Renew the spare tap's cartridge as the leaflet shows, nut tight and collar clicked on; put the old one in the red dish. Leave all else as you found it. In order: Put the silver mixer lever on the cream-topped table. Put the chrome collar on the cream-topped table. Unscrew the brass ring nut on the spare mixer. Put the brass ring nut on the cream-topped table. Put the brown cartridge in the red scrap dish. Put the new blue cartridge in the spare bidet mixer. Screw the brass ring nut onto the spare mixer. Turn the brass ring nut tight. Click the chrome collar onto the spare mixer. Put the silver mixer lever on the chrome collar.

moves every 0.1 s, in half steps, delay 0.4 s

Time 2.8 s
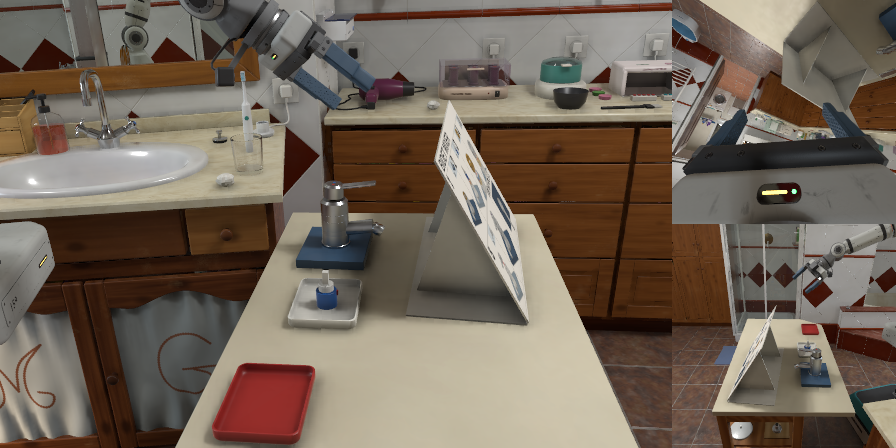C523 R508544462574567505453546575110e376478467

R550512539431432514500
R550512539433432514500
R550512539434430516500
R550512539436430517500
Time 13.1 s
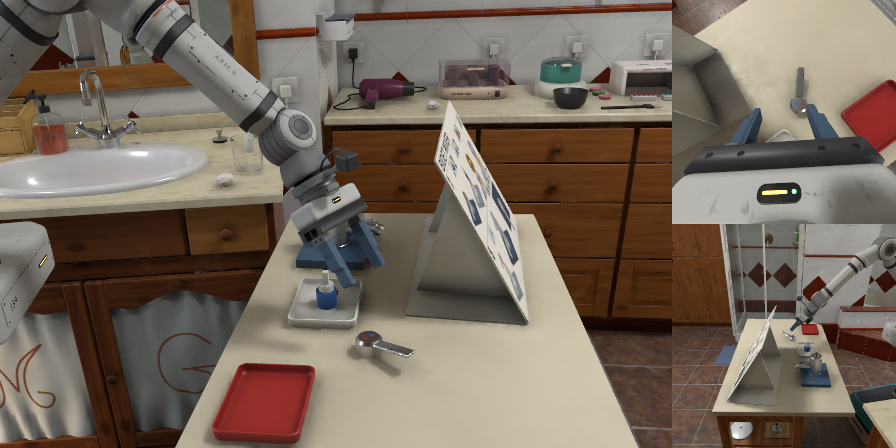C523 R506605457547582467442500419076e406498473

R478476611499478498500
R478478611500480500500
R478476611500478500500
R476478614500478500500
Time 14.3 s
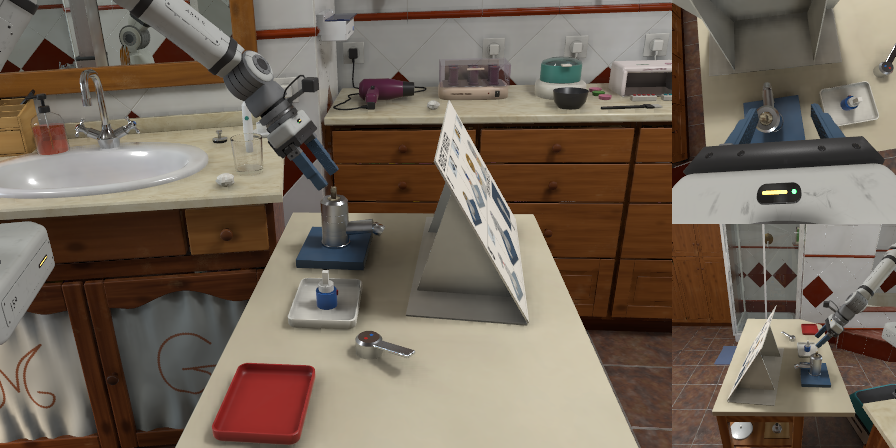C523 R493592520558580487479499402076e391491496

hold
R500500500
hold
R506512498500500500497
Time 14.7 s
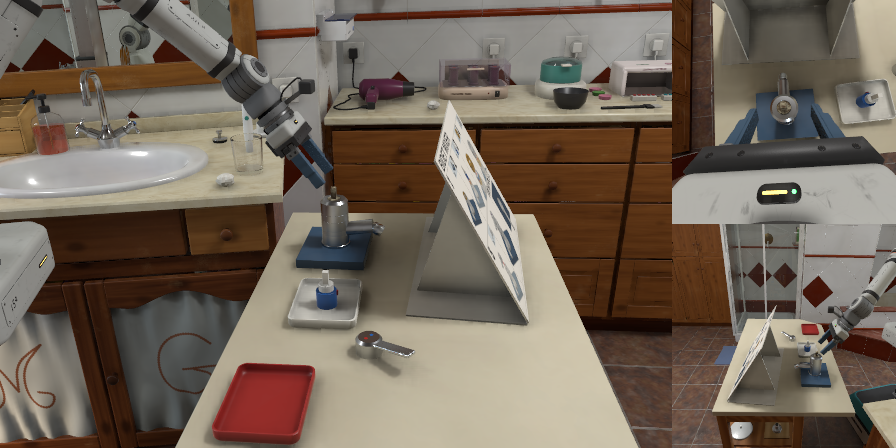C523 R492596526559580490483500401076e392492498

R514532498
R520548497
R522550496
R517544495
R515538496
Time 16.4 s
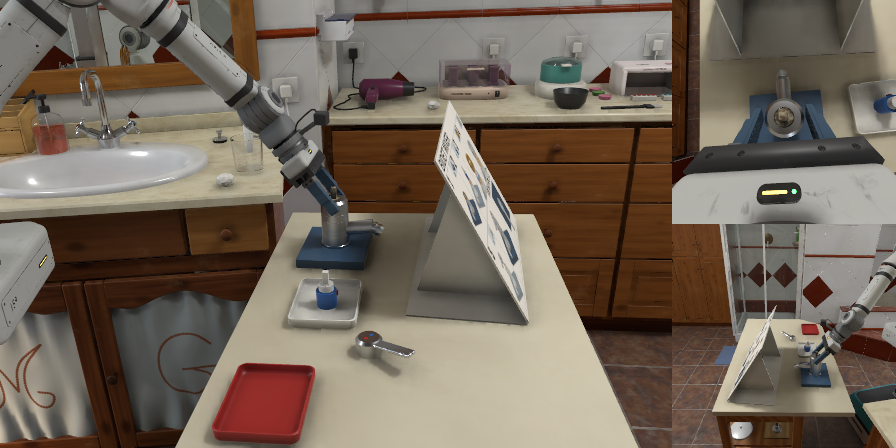C523 R498610525559580490483500401053e401500501

R500474500
R500450500
R499430498
R500432500
R505434505
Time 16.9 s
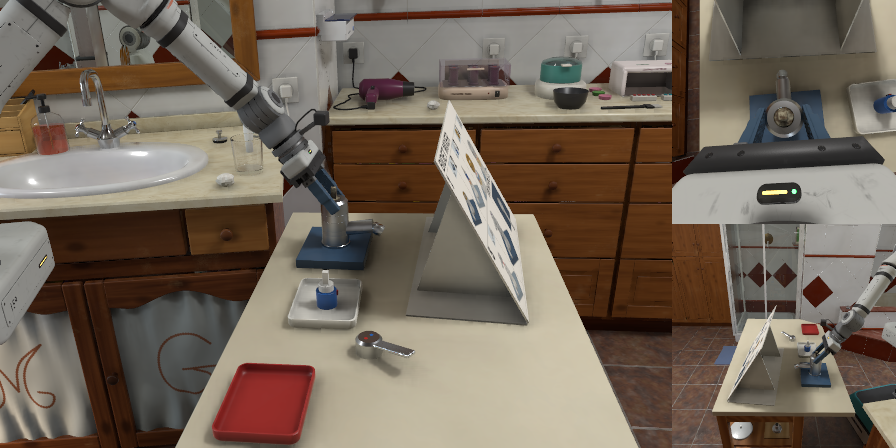C523 R498609525559580490483500401051e401500501

R511444511500498500500
R523470523
R536500534500496500500
R551530551498496501500
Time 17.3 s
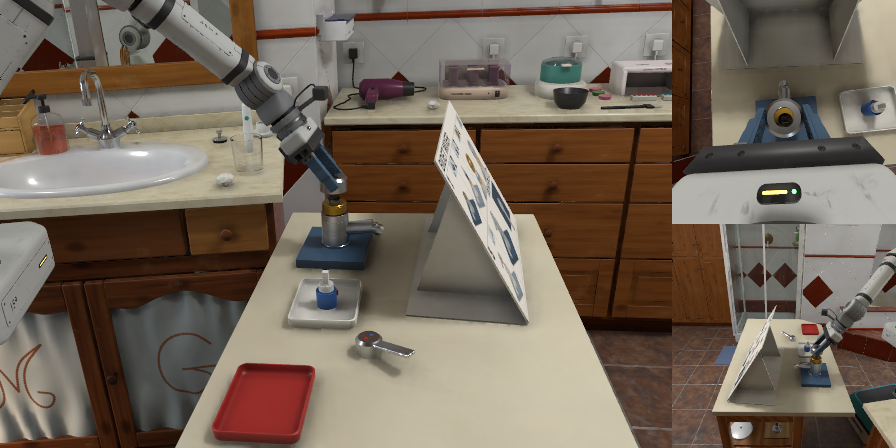C523 R498595525559580490483500401051e396494498

R563548560499494498500
R567560567499494498500
R570562568499494498500
R568564569499494498500
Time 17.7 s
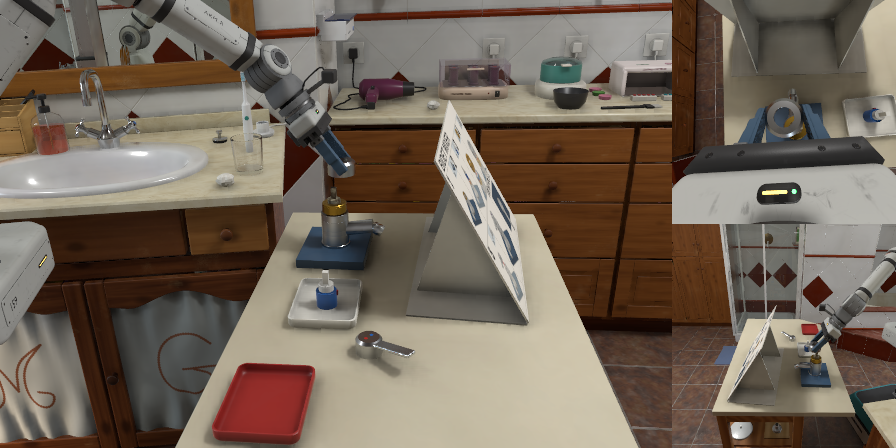C523 R507595533558581491486500401051e399499501

R565568565501494498500
R556580553
R544590542502496499500
R526594526
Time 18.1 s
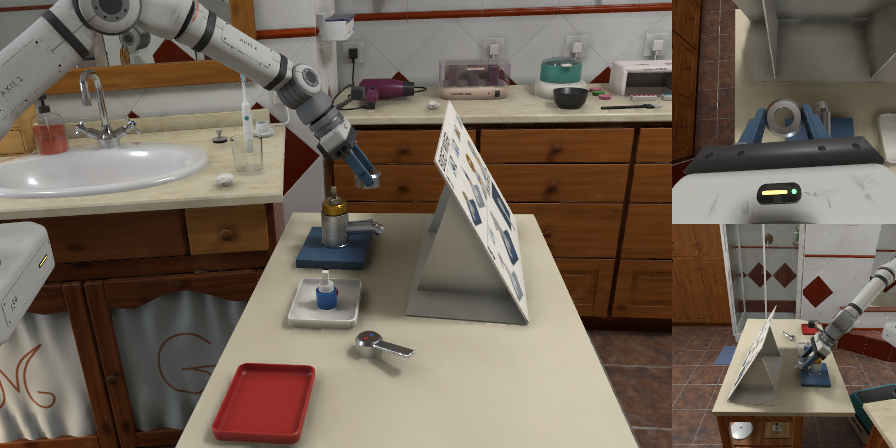C523 R519606545559581493489499401051e411517510

R512584513
R503558503
R501534502
R500516500
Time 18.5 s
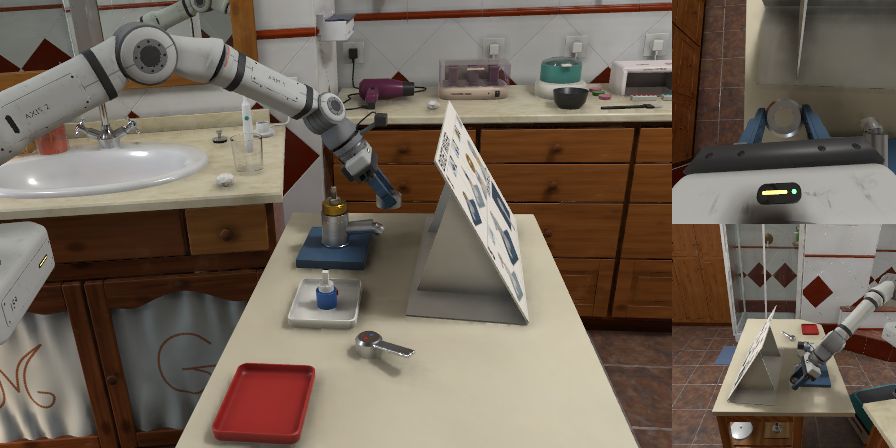C523 R528623554559581495492500400051e420537516

hold
hold
R499502498500500500520
hold
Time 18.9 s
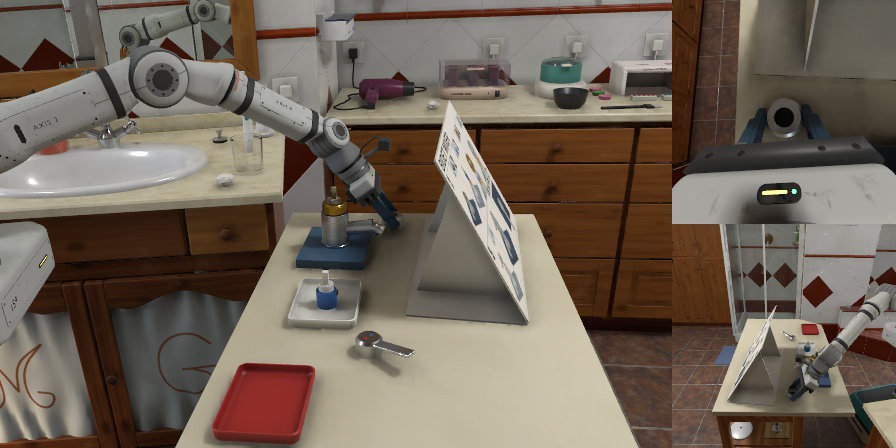C523 R529632555559580495492500400051e421543517

hold
hold
hold
hold
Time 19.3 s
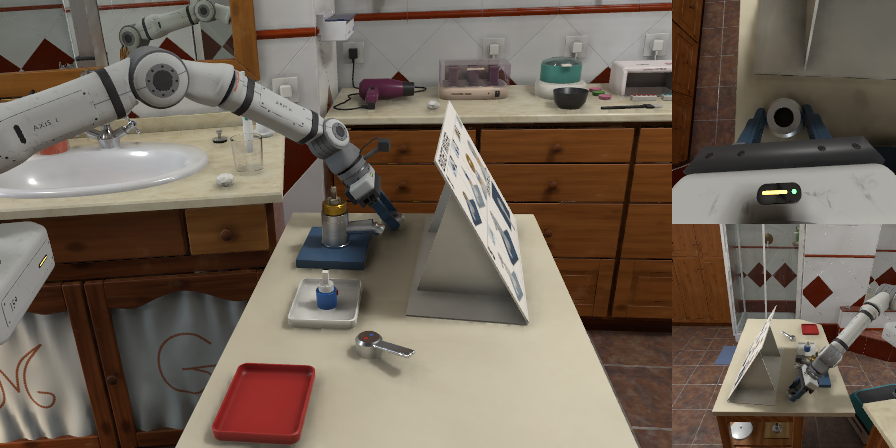C523 R529632555559580495492500400067e421543517

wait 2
R500474500
R498446501500502500500
R487420497507510502500
R471418493513518509500
R453424488525534516500
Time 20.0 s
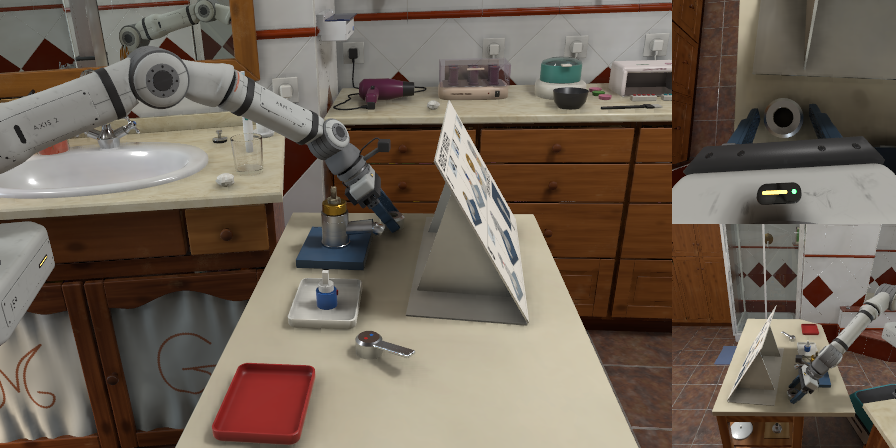C523 R529631555559580495492500400071e421543517

R436438484533548522500
R423452477536564528500
R418462470537572530500
R423468460535578532500
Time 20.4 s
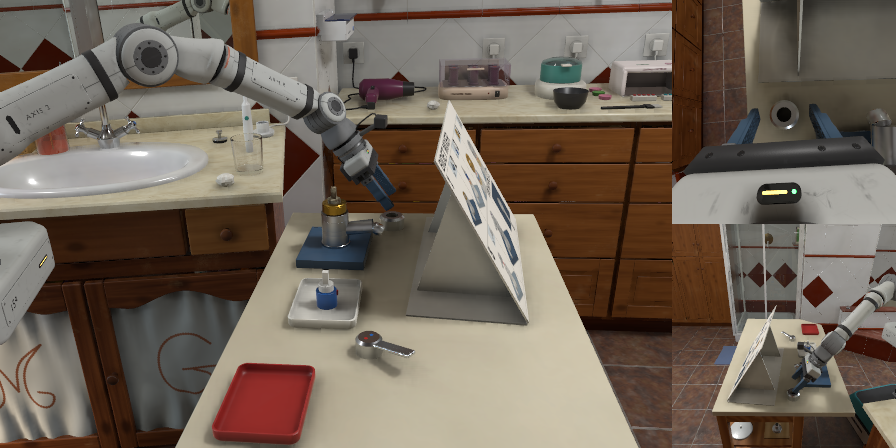C523 R522614553553585496475511404071e417530515

R433470452531582531500
R449472441527584532500
R457472433523586531500
R468472426516586531500
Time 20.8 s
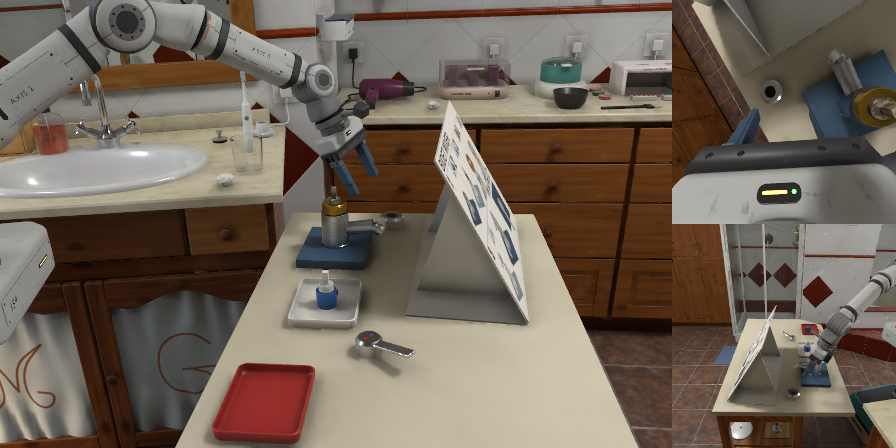C523 R506606547533594497429523433071e411516510

R474472426512584530500
R479478437509572525500
R485482452505554519500
R491490473503530512500
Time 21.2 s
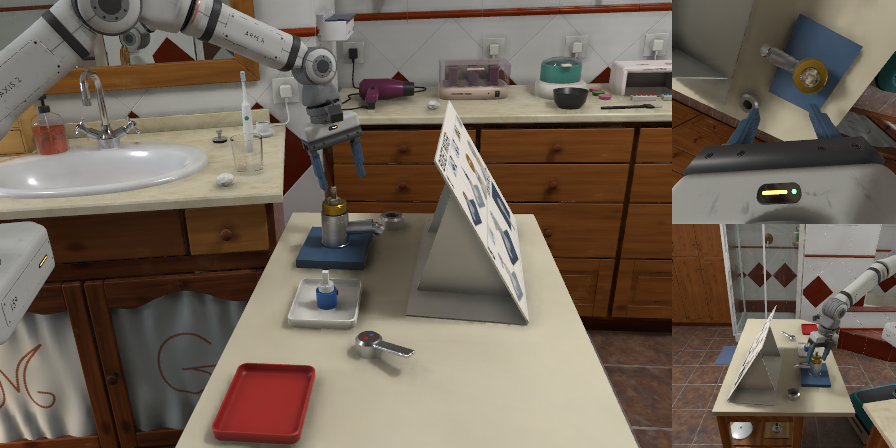C523 R499601535514599498403514480071e411510502

hold
hold
hold
R499520498498500501497
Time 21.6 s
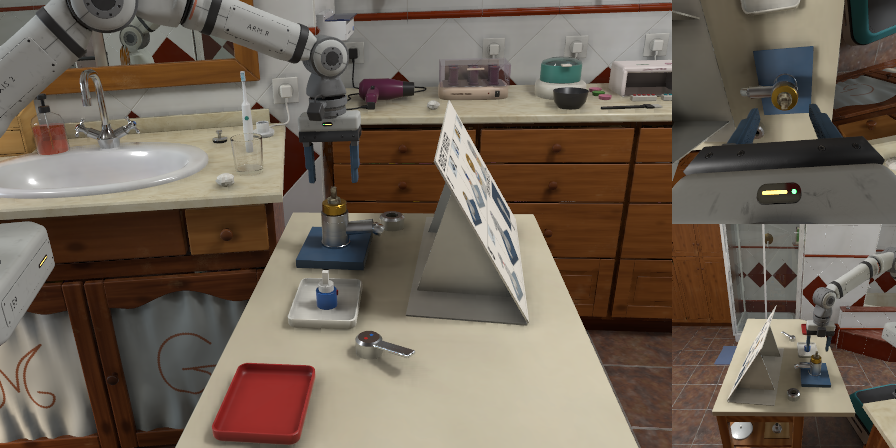C523 R496597526500600501402500520071e412510496

R500540500
R500554500500500500500
R500548500
R499542498
R500534500
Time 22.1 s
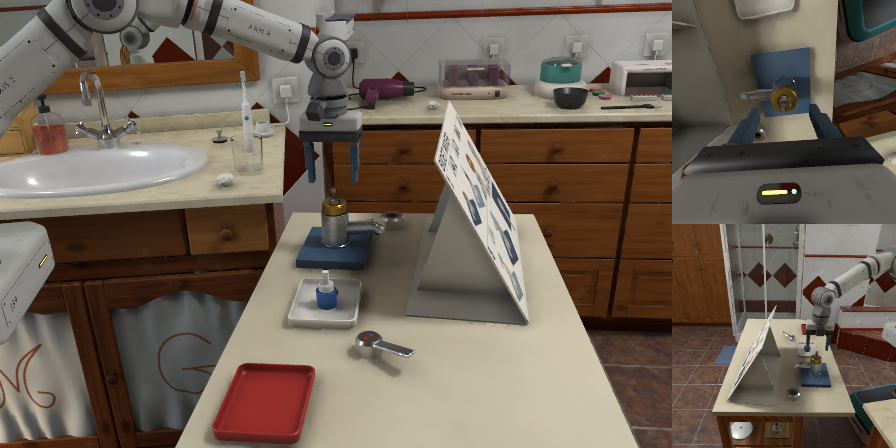C523 R496599525500600500402500520068e413511497

R500522500
hold
hold
R500498500500500500467
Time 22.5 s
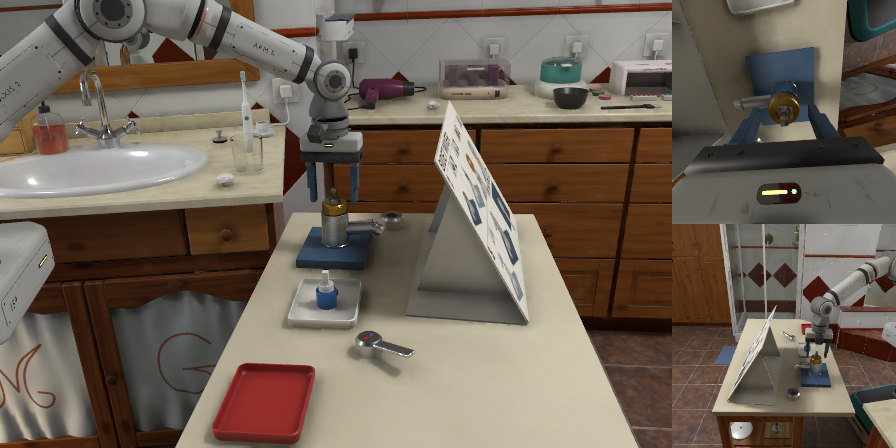C523 R496609525500600500402500520068e415514497

hold
hold
R498500501
hold
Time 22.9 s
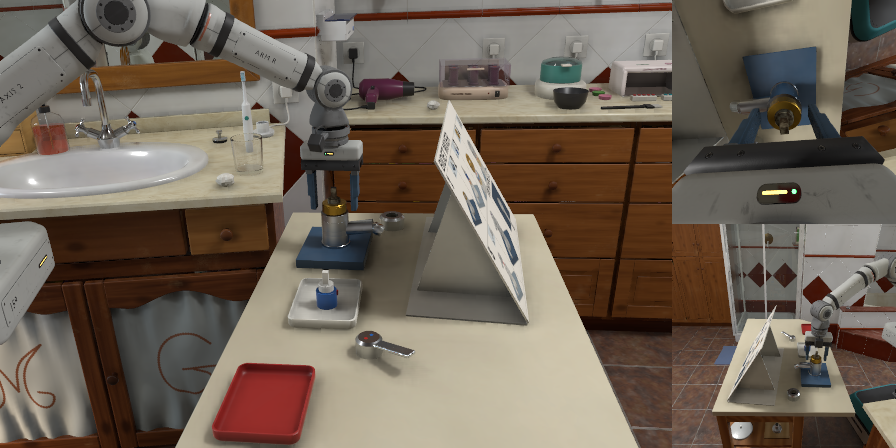C523 R496611525500600500402500520068e416515497

hold
hold
hold
R500500500500458500500
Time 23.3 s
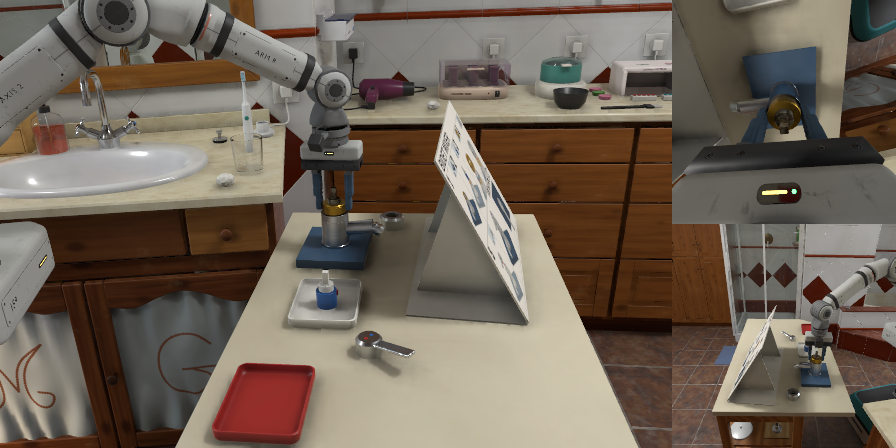C523 R496611525500600500402500520046e416515497

R500500500500418500500
R500500500500394500500
R500500500500394500500
R500500500500392500500
R498500501500392500500
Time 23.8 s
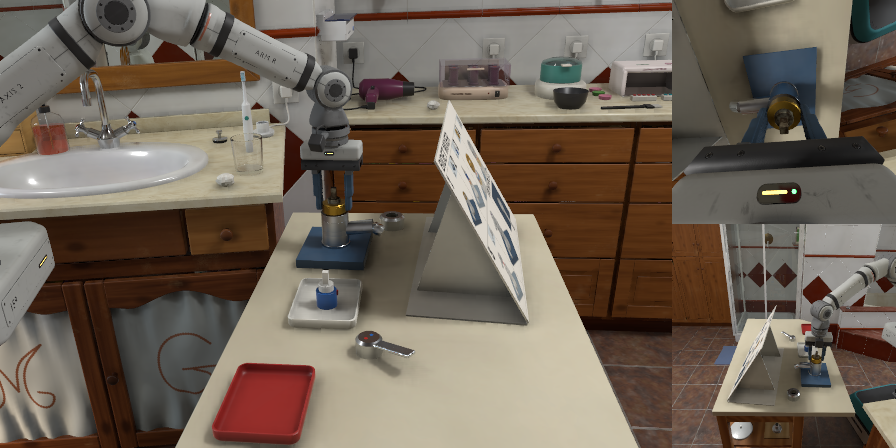C523 R496611525500600500400500502046e416515497

R498500501500392500500
R498500501500394500500
R498500501500394500500
R498500499500400500510
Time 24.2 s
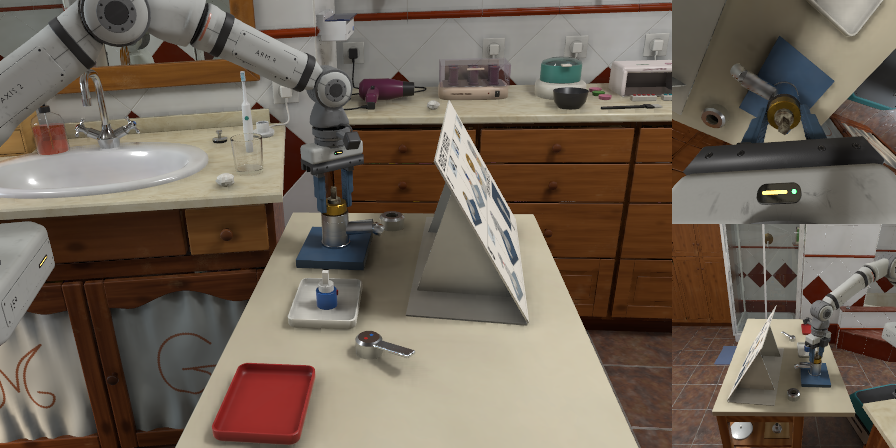C523 R496611525500600500425500434046e416515497

R498500499500434500500
R498500499500472500500
hold
hold
